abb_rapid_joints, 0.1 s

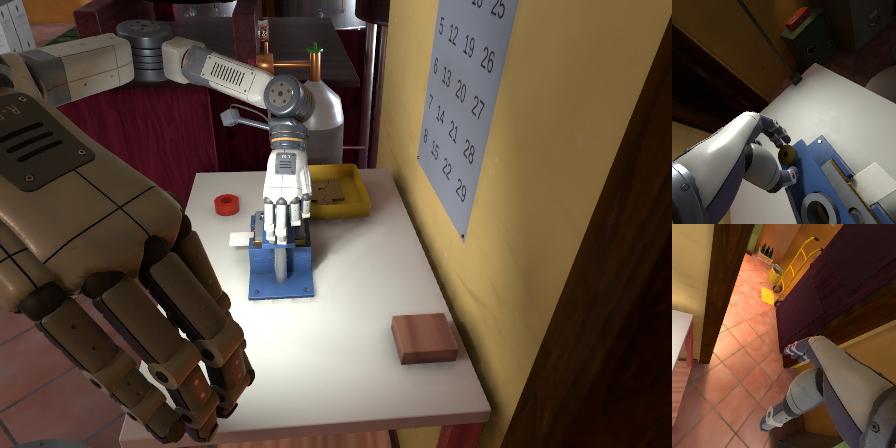R joints 97 13 -57 78 55 -106 52, 624 -35 399, 0 0 -100, 100 0 0, 96, tips 15 -12 123, 21 106 124, 4 106 125, -13 107 122, -28 104 102. L joints 107 87 -114 96 124 -67 -68, 447 437 126, -1 0 -100, -38 92 1, 37, tips 15 -21 124, 24 -73 125, 6 -73 125, -10 -41 64, -22 -40 58. Torso joints 637. Base. Camera 785 -161 598, -30 77 -56, 92 38 3
T_ROB_R: MoveAbsJ [97.1,12.9,-57.0,78.3,55.0,-105.8,51.8], vmax, fine, tool0;
T_ROB_R: g_MoveTo 96.0;
T_ROB_R: Set_thumb [15.0,-12.0,123.1];
T_ROB_R: Set_index [21.1,105.6,124.2];
T_ROB_R: Set_middle [4.0,106.3,125.3];
T_ROB_R: Set_ring [-12.5,106.7,121.6];
T_ROB_R: Set_little [-28.1,104.4,102.2];
T_ROB_L: MoveAbsJ [107.1,87.5,-113.8,95.9,124.0,-66.7,-68.2], vmax, fine, tool0;
T_ROB_L: g_MoveTo 37.4;
T_ROB_L: Set_thumb [14.9,-20.8,124.0];
T_ROB_L: Set_index [23.7,-73.0,125.5];
T_ROB_L: Set_middle [6.1,-73.4,125.0];
T_ROB_L: Set_ring [-9.8,-41.2,64.0];
T_ROB_L: Set_little [-21.6,-39.6,58.2];
Set_torso [636.8];
Set_base [0.0,0.0,0.0];

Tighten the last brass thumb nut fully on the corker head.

T_ROB_L: MoveAbsJ [105.9,94.9,-110.9,107.6,106.6,-53.6,-34.1], vmax, fine, tool0;
T_ROB_L: g_MoveTo 37.6;
T_ROB_L: Set_thumb [15.0,-20.9,124.0];
T_ROB_L: Set_index [23.7,-72.8,125.5];
T_ROB_L: Set_middle [6.1,-73.3,125.0];
T_ROB_L: Set_ring [-9.8,-40.2,66.0];
T_ROB_L: Set_little [-21.3,-39.6,58.4];
